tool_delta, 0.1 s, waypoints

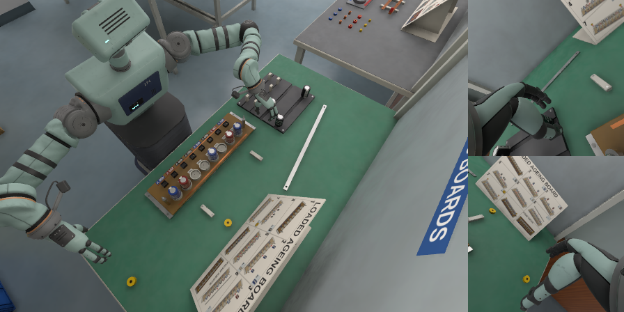R -381 601 66, 0 100 0, 77 0 -64, 81, tips 13 -10 103, 18 89 104, 3 90 105. L 100 716 557, -1 100 0, -86 0 50, 43, tips 13 -11 105, 21 -67 106, 5 -67 105. Base. Camera 832, -3 89 46, 100 3 0

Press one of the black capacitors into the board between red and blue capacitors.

R499500501499501499500t500500500i500500500m500500500 L453465508501499507501t500500501i500501499m500500500 B500500500
